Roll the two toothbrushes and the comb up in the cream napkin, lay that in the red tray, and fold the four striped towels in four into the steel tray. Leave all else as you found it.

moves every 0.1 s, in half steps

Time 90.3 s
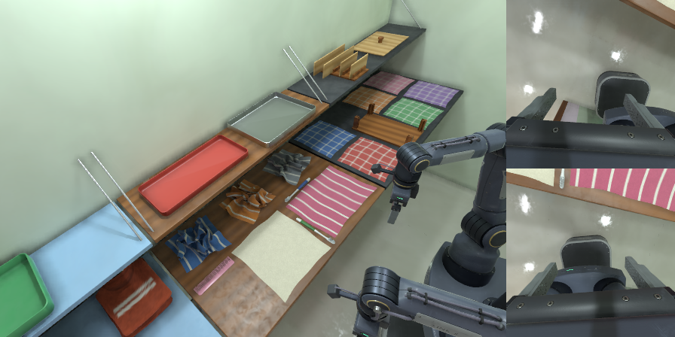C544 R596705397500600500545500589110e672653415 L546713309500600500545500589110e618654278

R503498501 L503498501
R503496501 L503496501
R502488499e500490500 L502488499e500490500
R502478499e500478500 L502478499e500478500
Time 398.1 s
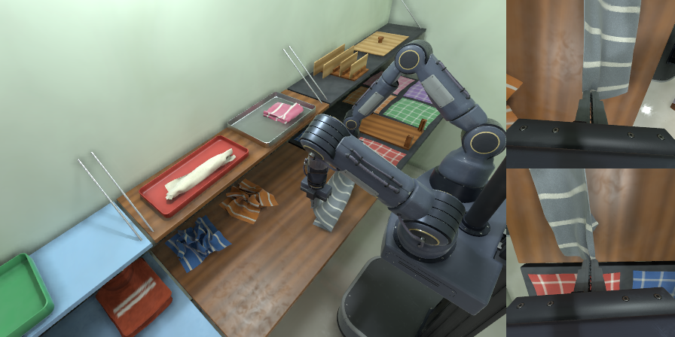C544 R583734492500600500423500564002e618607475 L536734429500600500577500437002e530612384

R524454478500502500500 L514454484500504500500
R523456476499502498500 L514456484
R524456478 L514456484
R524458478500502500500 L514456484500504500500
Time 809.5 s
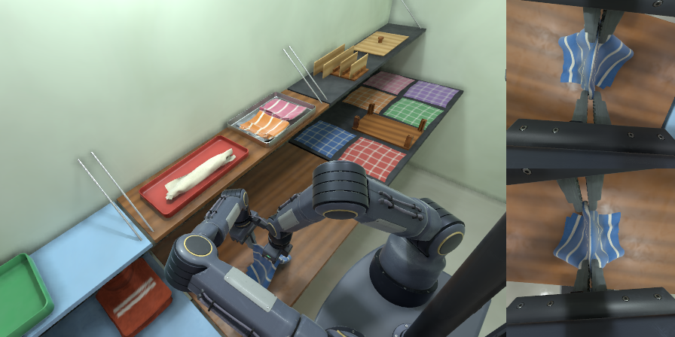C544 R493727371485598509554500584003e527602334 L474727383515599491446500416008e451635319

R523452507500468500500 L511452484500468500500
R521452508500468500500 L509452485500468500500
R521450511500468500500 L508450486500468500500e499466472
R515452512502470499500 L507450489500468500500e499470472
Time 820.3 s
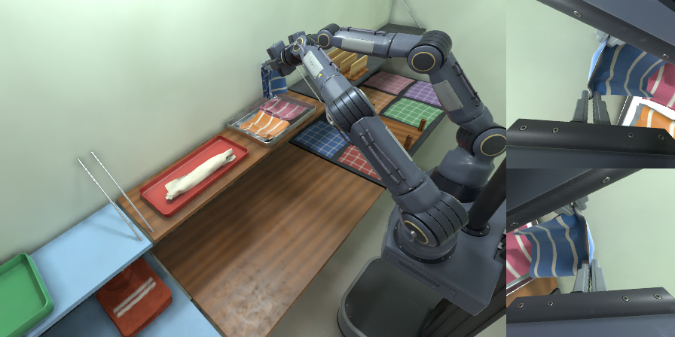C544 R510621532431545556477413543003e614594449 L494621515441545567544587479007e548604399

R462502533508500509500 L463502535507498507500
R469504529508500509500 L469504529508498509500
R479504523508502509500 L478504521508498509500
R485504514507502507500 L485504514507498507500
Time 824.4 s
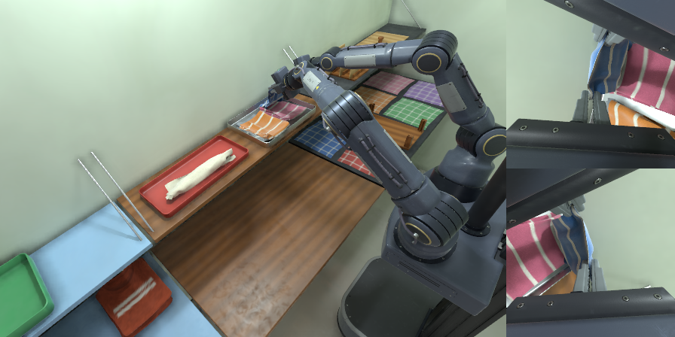C544 R518643524436554554473418550003e614592443 L501644508449554567548582470008e544602392

R527518479493496493500 L527518476493502493500
R525520480493498493500 L526518477493500493500
R522518479493498493500 L525516480491500494500
R522518479493496493500 L522516479491500494500
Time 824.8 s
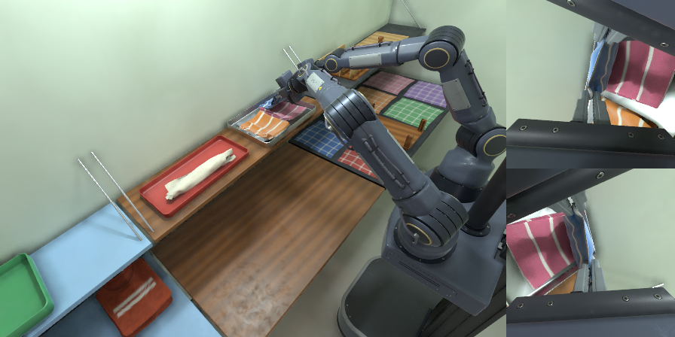C544 R522647520438560550468422553003e618589443 L506648504452560565552578466008e544600389

R522518479493496493500 L522518479493502493500
R520518483493498493500 L521516480494502494500
R513512487495498496500 L513510487495500496500
R506504494
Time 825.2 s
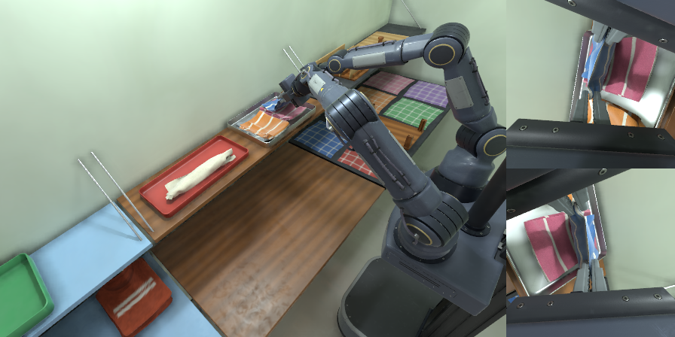C544 R526651517439565546463426556003e620588443 L509651500455564562555575462008e544599387

hold
hold
hold
hold
R509506492498500497500 L509506492499502498500
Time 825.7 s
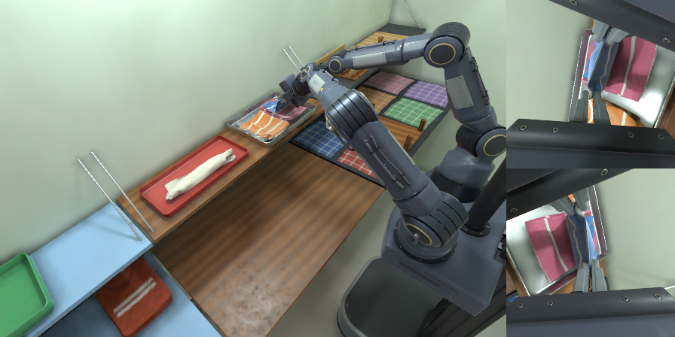C544 R526651517439565546463426556003e620588443 L509651500455565562555574462008e544599387

R515516483495500496500 L514514484497502495500
R518522479494500494500 L518518479494502494500
R517522482494500494500 L517518482494502494500
R518522484494500494500 L517520485494504494500
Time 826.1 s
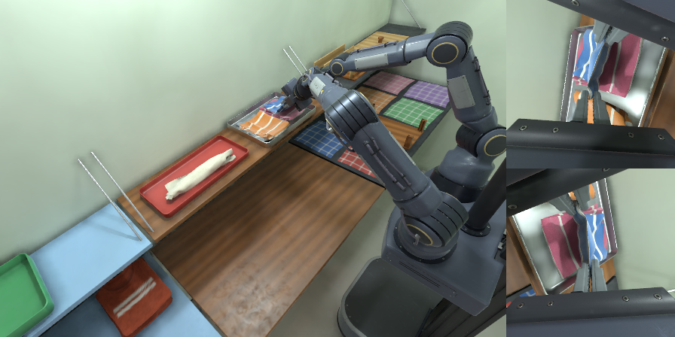C544 R529655513442569543460430559003e621587442 L512655497459569560557571458008e543598385

R517522485494500494500 L515520486494504494500
R517524485494502494500 L515522486495504496500
R515524486 L511522488495504496500
R513524487496502498500 L511524488
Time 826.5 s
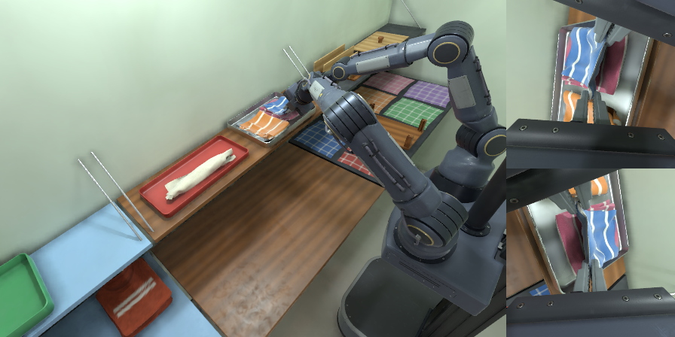C544 R532661510444572541459433562003e621587442 L514660495463572559558567454008e542599384

R511522488496502498500 L511524491498502497500e489510497
R507514493 L508514495
R505504497499500498500
hold
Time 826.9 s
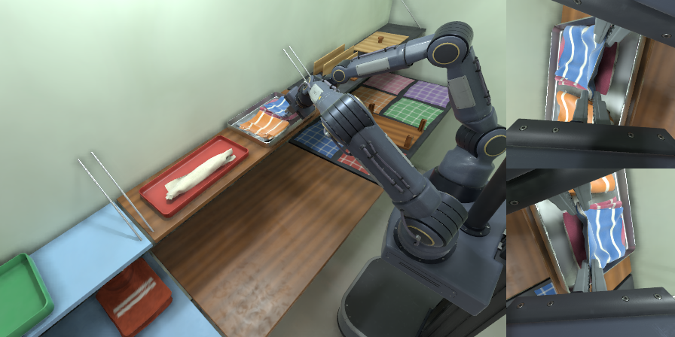C544 R533663509446573541458434563003e621587442 L516663494464573558559566453008e541600384

hold
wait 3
L500498500
hold
hold
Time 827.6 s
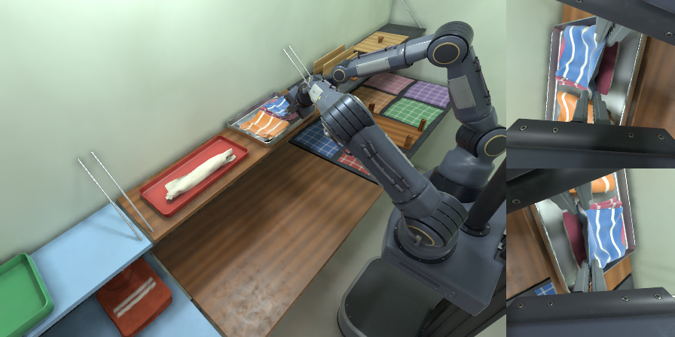C544 R533663509446573540458434563003e621587442 L515663494464573558559566453008e541600384

hold
R507500493500504500500 L504500495498504501500
R510502489500506500500 L507500493498508501500
R508500490500506500500 L507500493500506500500
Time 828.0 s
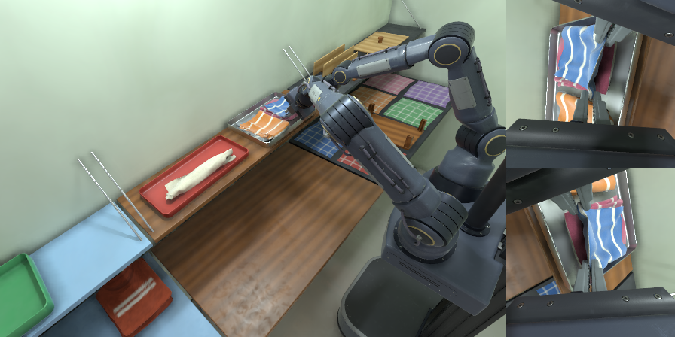C544 R534663508447573542460434564003e621587440 L516663493466573559557566451008e540600383

hold
hold
hold
R504498500500500500510 L502498499500500500505
R503498498500500500505
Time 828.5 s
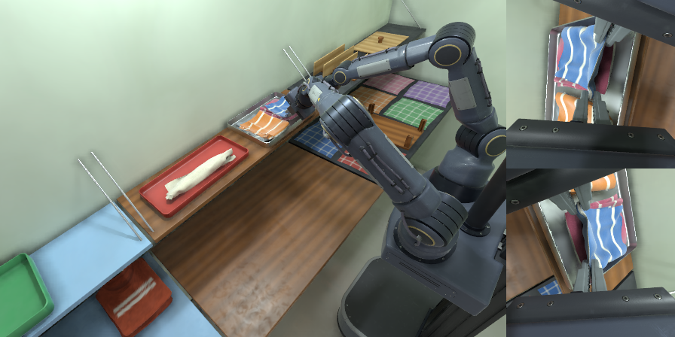C544 R534663508447573542461434565003e621587439 L516663493466573559557566451008e540600383

hold
hold
L502498499500500500497
hold
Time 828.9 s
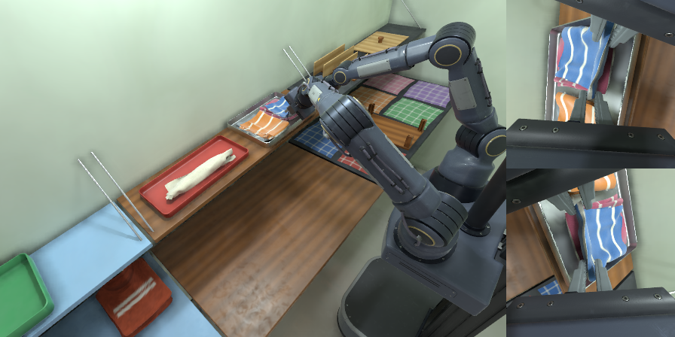C544 R534663508447574542461435565013e621587439 L516663493466573559557566451012e540600383

L502498499500500500497
L502498499500500500497
hold
hold
R502498499501500502508 L503498498500500500509
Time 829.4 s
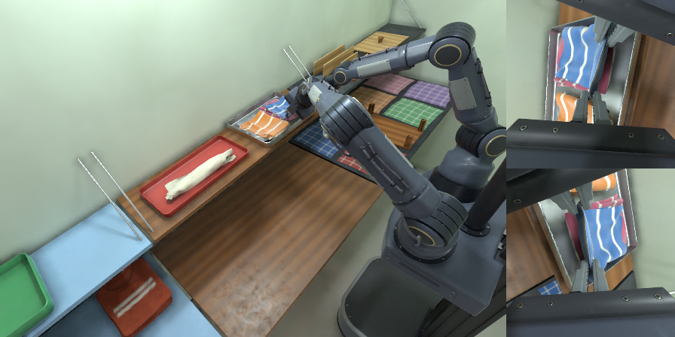C544 R534663508447574542461435565007e621587439 L516663493467573559557566451008e540600383

hold
hold
hold
hold
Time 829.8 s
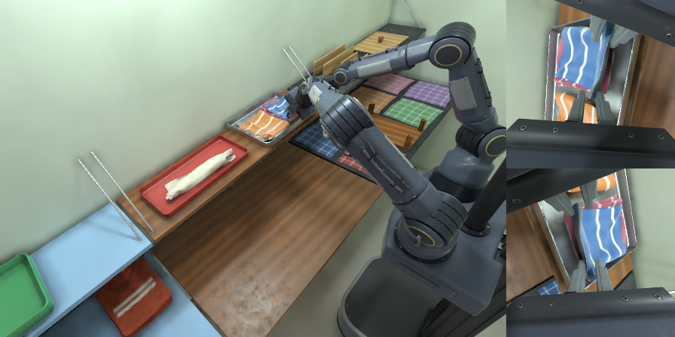C544 R534663508447573543461434564015e621586439 L516663493467573559557566451017e540600382

hold
R502498499500500500507 L502498499501500502508
hold
L502498499500500500500
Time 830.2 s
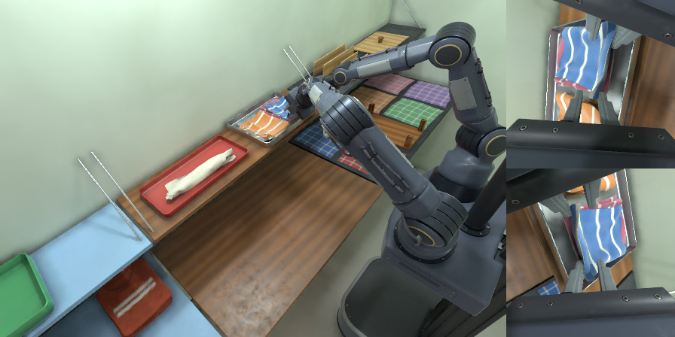C544 R534663508447573543461434564022e621586439 L516663493466573559557566451025e540600382

hold
R503496498 L502498499
R505492497499498498500e497500495 L505492497
R507486496e502498496 L506486494499500498500
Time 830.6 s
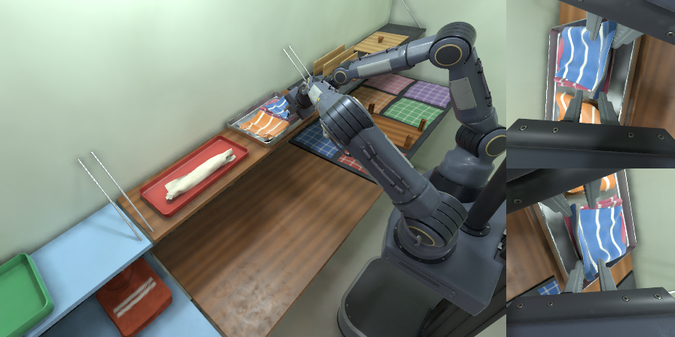C544 R534663508447574542461435564022e621586438 L516663493466573559557566451025e540600382

R509478492499498498500 L509478492496500498500
R513474490498498497500 L511474488
R513470490 L513468487499498498500
R513466490496498498503 L515468486498498497503
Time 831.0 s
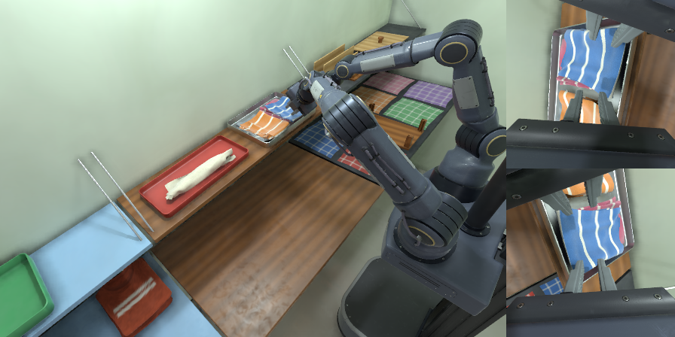C544 R536658506448575540458436565022e624584437 L518658491467575558558564450025e541598380

R513462490494494494500 L512466485494496494500
R511462491490490492506 L509462485490496492500
R509458492489488490500 L508458483488496489500
R508456490488490489500 L509454480488496489500
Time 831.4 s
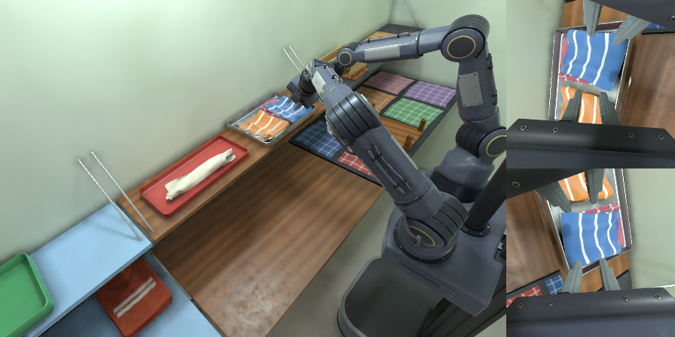C544 R538651505449580533452442566028e628583440 L520650488470580552563558448028e542596379

R507450489488490489500 L507450477488494489500
R507452489489490490500 L507450477489494490500
R505468492494492494500 L505470485
R503486498498498497503 L503488493496500498503
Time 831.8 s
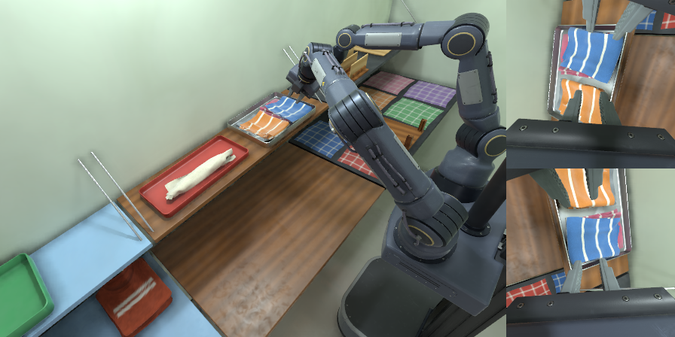C544 R539642503453585524444450566028e630583443 L521642484474585546568550447028e544595379

R502498499499500498500
L502498499500500500500
hold
R502498496
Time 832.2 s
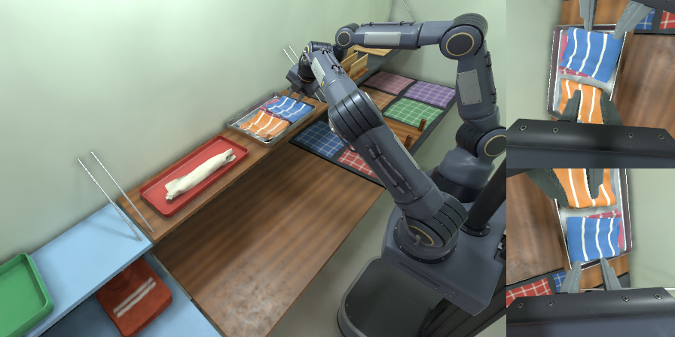C544 R539642503454586524443451566031e629583443 L521641484474585545568549446031e544595379

hold
hold
hold
R515490490499500498507 L501490476499500498507
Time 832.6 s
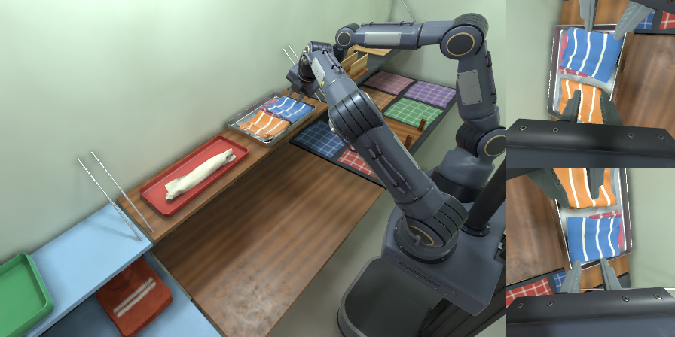C544 R539642503454586524443451566031e629583443 L521641484474585545568549446037e544595379

R528482480498500497514 L501482452496500498514
R538476474498498497500e525484484 L500476436496500498500
R538480474498498497522 L506480437496502498508
R541484475498500497500 L505484436496502498500
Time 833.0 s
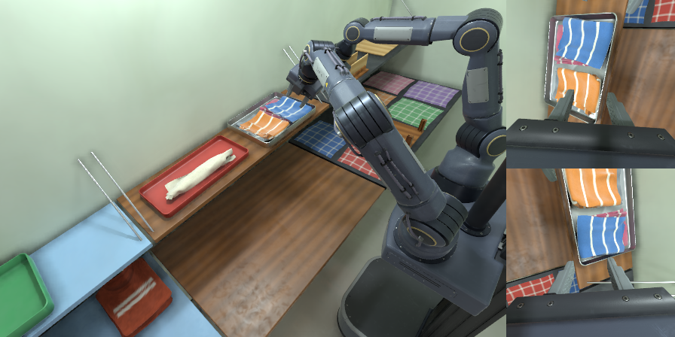C544 R546638498456587522441454566053e635580440 L521637472476587543569546444053e545591370

R543488475497500495507 L506486435496500498507
R546490471497500495500 L508490434495500496500
R547492473497498495510 L510492433495500496510
R550496471497498495500 L510496430493502497500
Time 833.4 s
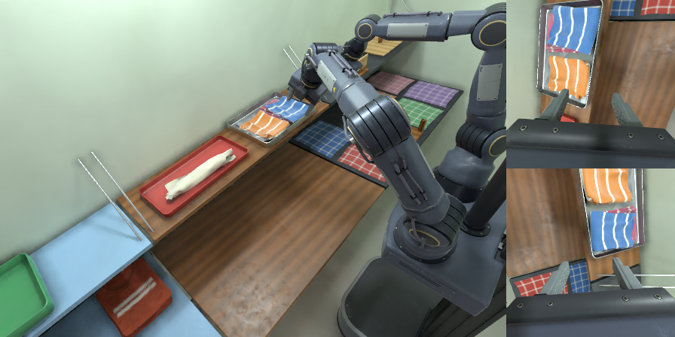C544 R555636492458589520440457567070e643577438 L522636458478589541570543443070e548587358

R552498470499500494510 L514498428493502497510e520488445
R555500468499500494500 L517500426493502497500
R559500466496500493510 L517500421495500496510
R563500465496498493500 L519500422495500496500
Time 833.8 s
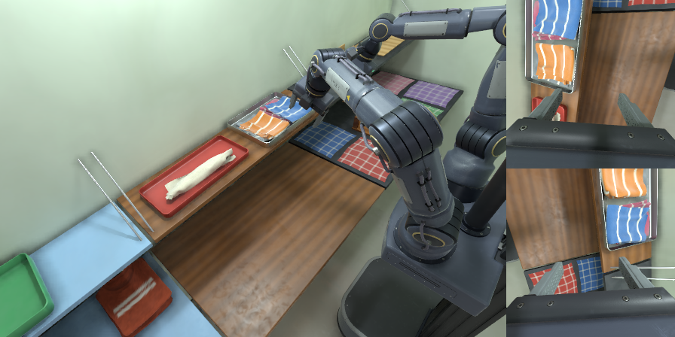C544 R566636485462591518438461568090e655575436 L524636442480591538570540441090e554584346

R563502468497498495500 L522504425493500497500
R541502479498500497500 L517502452
hold
L499500498499500498500
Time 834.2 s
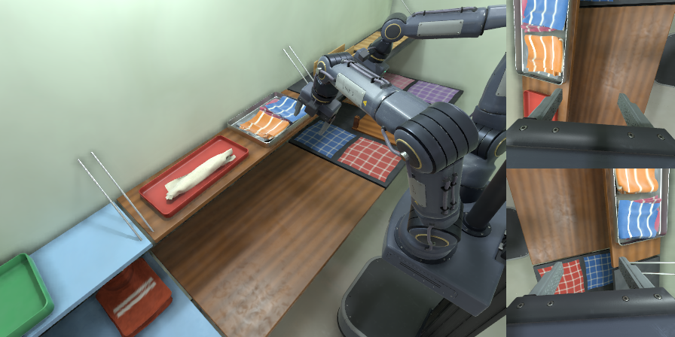C544 R573637482464592516437463568090e664574437 L527636434481592535571538440090e562581339

R500500500
hold
hold
hold
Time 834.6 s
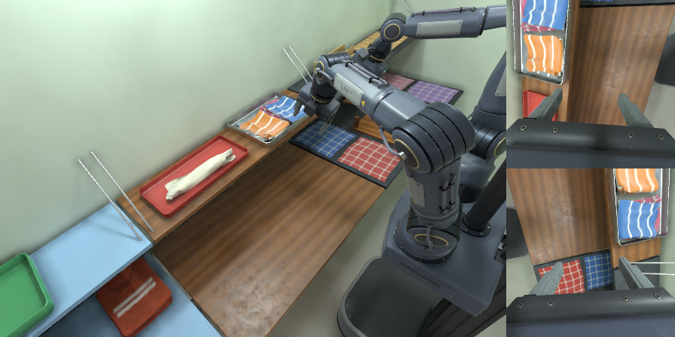C544 R573637482464592516437463568090e663574437 L527636434482592535571537440090e562581339

hold
hold
hold
hold
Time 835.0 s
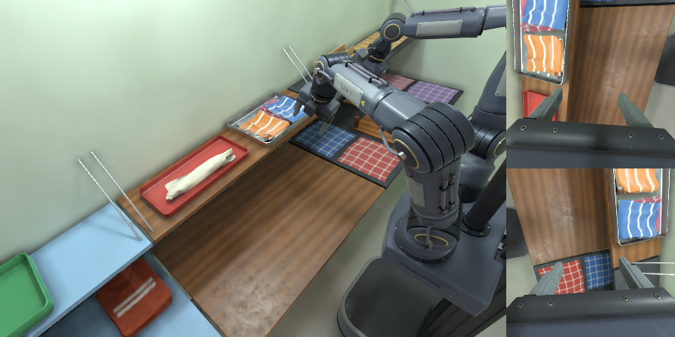C544 R573637482464592516437463568090e663574437 L527636434482592535571537440090e561581339

hold
hold
hold
hold
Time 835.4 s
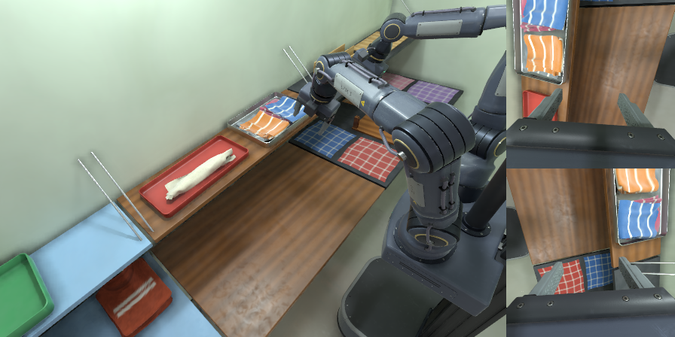C544 R573637482464592516437463568090e663574437 L527636434482592535571537440090e561581339

done
